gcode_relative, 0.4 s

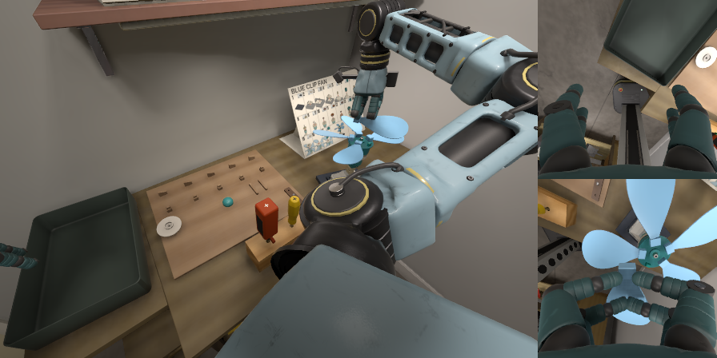R 101 -648 1112, -18 2 -98, -4 -100 -1, 9, tips 19 -13 108, 19 13 108, -19 5 108, -19 -6 108. L 510 46 1077, 0 0 -100, 0 -100 0, 112, tips 19 66 131, 19 -66 131, -19 -66 131, -19 66 131. Base. Head -62 45. Camera 90 -74 1404, 33 -62 -71, -88 -47 0

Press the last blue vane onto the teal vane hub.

T1 G91 G1 X-36.7 Y-24.5 Z-45.9 A0.2 B0.0 C-16.5 S0.5
